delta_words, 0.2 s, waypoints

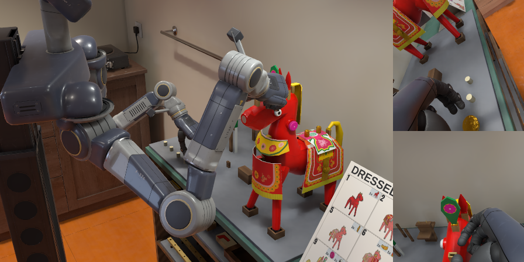R 136 430 1055, -21 70 69, 95 -1 30, 5, tips 17 33 106, 18 62 108, 6 44 74, -10 40 67, -21 39 60. L -43 767 1386, 4 100 -4, -74 5 67, 41, tips 15 -19 124, 23 -75 125, 6 -75 126, -10 -40 66, -21 -39 59. Base. Camera 832, -2 44 90, 100 4 0

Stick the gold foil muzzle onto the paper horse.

R right 0t500500500i499500500m500500500l500500500 L right 1 down 7 near 1 open 1t500500500i500500500m500499499r500500500l500500500 B500500500
